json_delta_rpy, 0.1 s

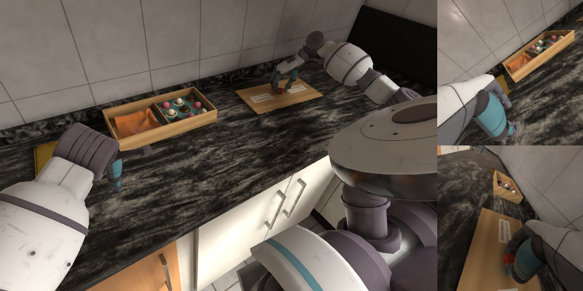R 857 -436 37, -1 0 -100, 40 92 0, 20, tips 22 37 153, 34 78 154, 8 77 154. L 561 397 112, 0 0 -100, -100 0 0, 21, tips 21 -29 153, 22 -87 155, 8 -54 93. Base. Camera 76 376 662, 61 -38 -70, -47 -88 7

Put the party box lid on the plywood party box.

{"right": {"position": {"x": 0.0, "y": -0.1, "z": 3.8}, "grip": 0.04, "thumb": {"thumb_x": -0.1, "thumb_y": 1.3, "thumb_z": -0.2}}}
